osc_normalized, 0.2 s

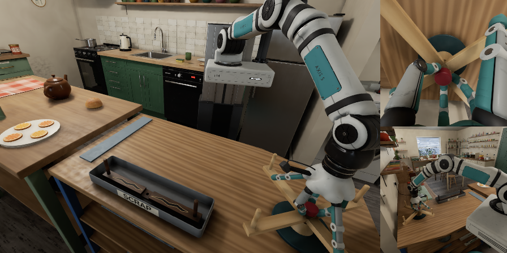R 701 236 83, 0 0 -100, -38 93 0, 29, tips 0 -22 146, 110 -36 132, 13 18 146, -13 18 146, -109 -35 133. Camera 1040 -64 510, -85 -10 -52, -15 99 4

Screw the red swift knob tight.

[0.000, 0.002, -0.002, -0.002, -0.001, -0.563, 0.84, 0.000, 0.021, -0.024, -0.024, 0.007, 0.018, -0.016, -0.018, -0.020, 0.015, -0.020, -0.019, 0.026, 0.010, 0.022]
